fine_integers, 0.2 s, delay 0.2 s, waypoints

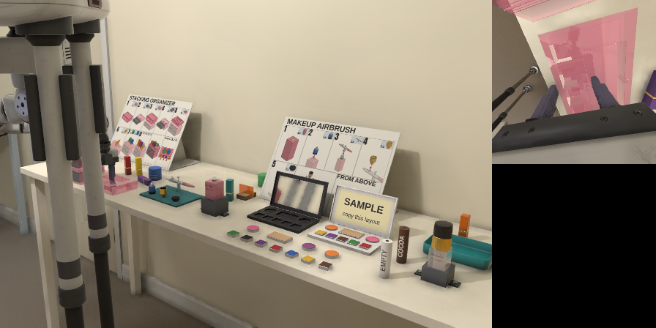R 572 -83 825, 0 0 -100, 70 -71 0, 60. Base. Camera -1147 -452 1364, 96 -8 -27, -8 -100 1
57198,-8250,82481,29033,11940,-55,6036,0,0,0

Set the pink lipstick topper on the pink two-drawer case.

57188,-8244,82510,28923,11890,27,2036,-3,-15,2
